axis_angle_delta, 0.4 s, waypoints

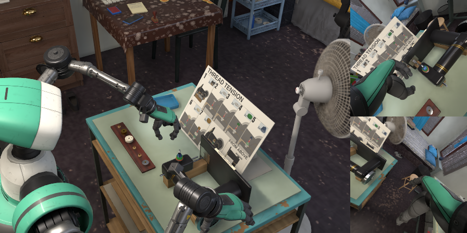R 407 -436 350, 0 0 -100, 100 0 0, 96, tips 15 -12 123, 21 106 124, 4 106 125, -13 107 122, -28 104 102. L 522 60 194, 0 0 -100, -94 34 0, 27, tips 15 -26 124, 24 -68 125, 6 -67 125, -10 -40 66, -21 -39 60. Base. Camera -6 -906 1222, 38 66 -65, 87 -50 0

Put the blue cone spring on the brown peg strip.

right position: 0.0 0.0 0.0; rotation: 0.87 -0.48 0.11 0.1
left position: 1.8 -6.2 -0.3; rotation: -0.53 -0.84 -0.08 0.4; gripper: 2.7; thumb: 0.0 0.0 0.0; index: 0.0 0.0 0.0; middle: 0.0 0.0 0.0; ring: 0.0 0.0 0.0; little: 0.0 0.0 0.1
base: 0.0 0.0 0.0
